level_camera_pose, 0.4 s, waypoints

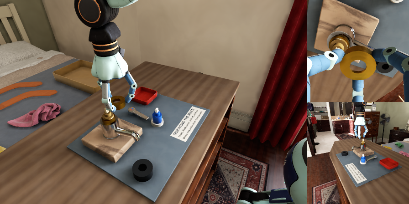R -123 310 445, 0 100 0, 76 0 -65, 45, tips 0 -30 146, 26 16 146, -26 15 146. Base. Camera 487, -2 58 81, 100 4 0
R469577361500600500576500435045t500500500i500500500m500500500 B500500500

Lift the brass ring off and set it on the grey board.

R490587357500600500527500404030t500521491i475484487m525486488
